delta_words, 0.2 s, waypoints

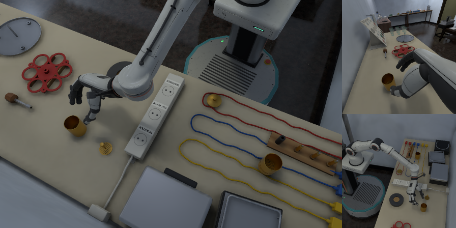R -344 749 375, -54 77 -35, -55 0 83, 70, tips 21 21 177, 34 112 178, 9 112 178, -14 57 94, -31 56 85. Camera 859, -4 90 42, 100 4 0

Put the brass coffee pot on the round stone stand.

R left 15 down 20 near 11 tipaway 0 close 1t500500500i500500500m500501500r499500500l500500500
